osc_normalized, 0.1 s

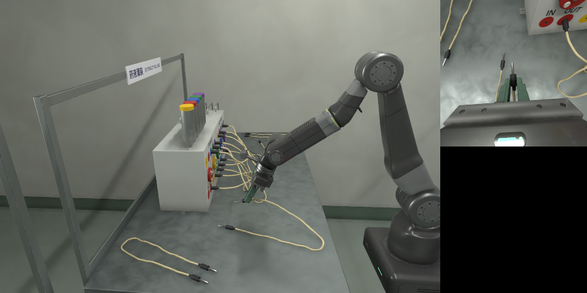R 596 -92 114, 44 -1 -90, -2 -100 0, 13. Base. Camera 549 877 686, 13 -93 -36, -99 -13 -5

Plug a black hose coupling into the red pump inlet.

[0.009, -0.144, 0.002, 0.002, -0.077, 0.007, 1.00, 0.000, 0.000, 0.000]
